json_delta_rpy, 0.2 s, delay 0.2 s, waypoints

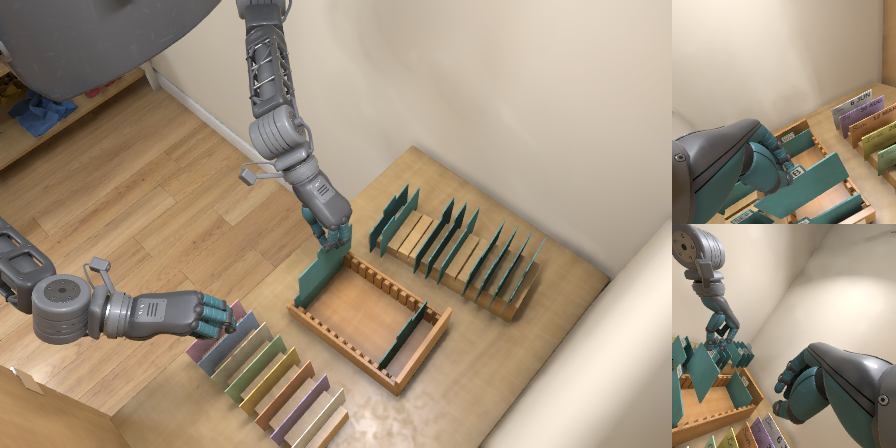R 331 -177 300, 36 35 -86, 61 61 50, 10, tips 15 34 124, 24 59 125, 6 59 126, -10 40 66. L 316 61 224, 8 -13 -99, -99 -10 -7, 0, tips 15 -41 124, 23 -54 125, 6 -54 125, -10 -44 55. Base. Camera 693 -222 1063, -40 33 -86, 71 70 -7

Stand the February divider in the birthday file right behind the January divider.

{"right": {"position": {"x": 0.2, "y": 0.0, "z": -0.2}, "rotation": {"roll": 0.2, "pitch": 0.3, "yaw": 0.4}, "thumb": {"thumb_x": 0.0, "thumb_y": 0.6, "thumb_z": -0.4}, "index": {"index_x": 0.0, "index_y": 0.5, "index_z": -0.2}, "middle": {"middle_x": 0.0, "middle_y": 0.4, "middle_z": 0.0}, "ring": {"ring_x": -0.1, "ring_y": -0.3, "ring_z": 0.3}}, "left": {"position": {"x": 1.2, "y": 1.4, "z": -52.5}, "rotation": {"roll": 1.0, "pitch": 0.5, "yaw": 0.6}, "thumb": {"thumb_x": 1.1, "thumb_y": -11.1, "thumb_z": -3.6}, "index": {"index_x": -1.0, "index_y": 5.3, "index_z": -2.7}, "middle": {"middle_x": -0.4, "middle_y": 5.3, "middle_z": -2.7}, "ring": {"ring_x": 0.0, "ring_y": -0.1, "ring_z": 0.0}}, "base": {"forward": -0.2, "left": 0.0, "turn_left": 0.0}}
